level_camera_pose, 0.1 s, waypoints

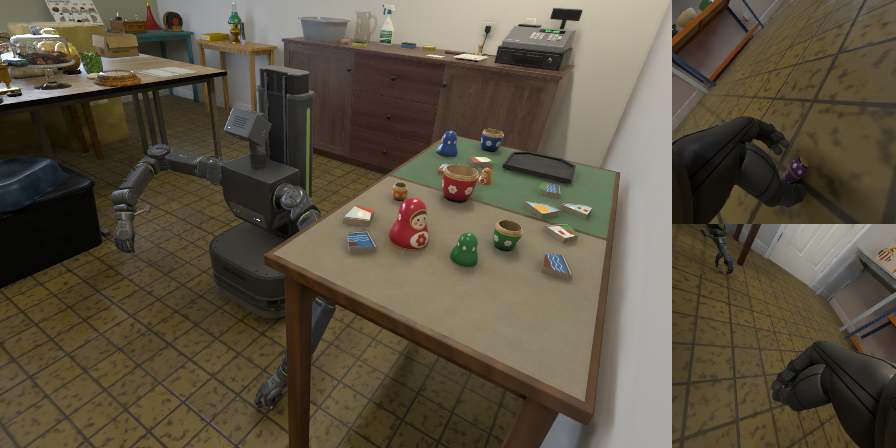R -749 895 1247, 0 100 0, 20 0 -98, 0, tips 12 36 104, 18 43 105, 3 42 105, -10 42 103, -23 44 92. L -162 1176 817, 0 100 0, 89 0 46, 48, tips 12 -11 104, 20 -73 105, 5 -71 105, -8 -34 56, -18 -33 50. Base. Camera 1205, 2 51 86, 100 -5 0
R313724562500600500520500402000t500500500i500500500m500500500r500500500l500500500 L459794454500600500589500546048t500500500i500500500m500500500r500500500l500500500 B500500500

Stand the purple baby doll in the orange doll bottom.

R313724562499600500520501402000t501504498i500497499m500499500 L459796454500600500589501546035t500495500i500509500m500508500l500500499 B500499500
